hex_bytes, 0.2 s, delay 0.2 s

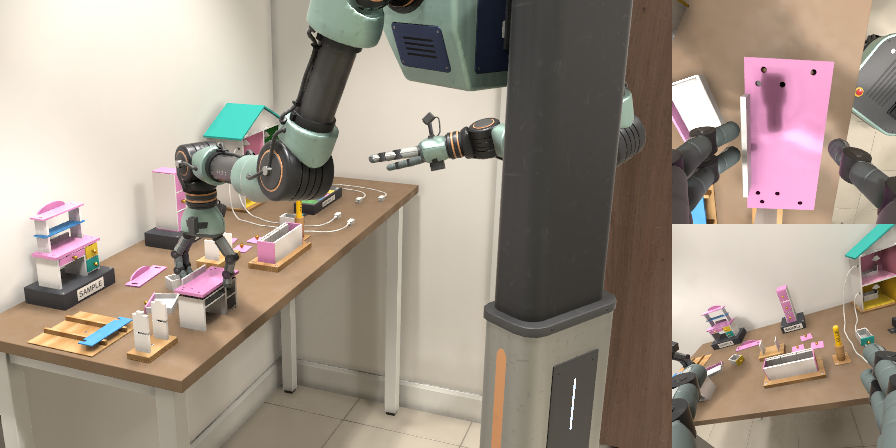R 106 438 1786, -94 26 23, 30 28 91, 126, tips 0 -75 146, 12 74 147, -12 74 147. L -257 597 1483, 1 100 0, 92 -1 -39, 74, tips 0 46 145, 12 -45 147, -12 -45 147. Base. Camera 682, 0 31 95, 100 1 0

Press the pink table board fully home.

8008008008008008000008008008008008008008008008007FF80179D8058016C8687800800800800800800800800800800800800
